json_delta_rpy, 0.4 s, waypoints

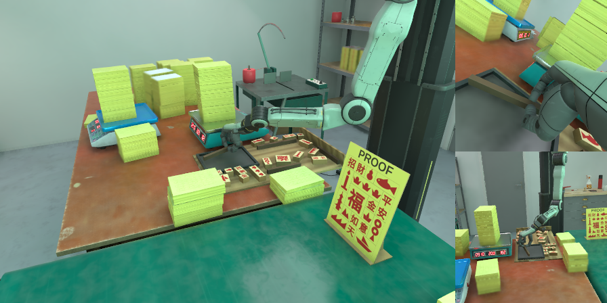R 427 -467 823, 12 -23 -96, -3 -97 23, 0, tips 23 42 129, 25 68 131, 8 54 76, -14 52 68. Base. Camera 1111 614 1439, -48 -76 -44, -83 55 -4

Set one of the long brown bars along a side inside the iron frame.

{"arm": {"position": {"x": -1.2, "y": -3.7, "z": -13.7}, "rotation": {"roll": -0.3, "pitch": -0.6, "yaw": -3.0}, "thumb": {"thumb_x": 1.6, "thumb_y": 8.0, "thumb_z": -2.7}, "index": {"index_x": 1.7, "index_y": -8.5, "index_z": -4.6}, "middle": {"middle_x": 0.0, "middle_y": 0.1, "middle_z": 0.0}, "ring": {"ring_x": 0.0, "ring_y": 0.1, "ring_z": 0.0}}, "base": {"forward": -0.1, "left": 0.0, "turn_left": 0.0}}
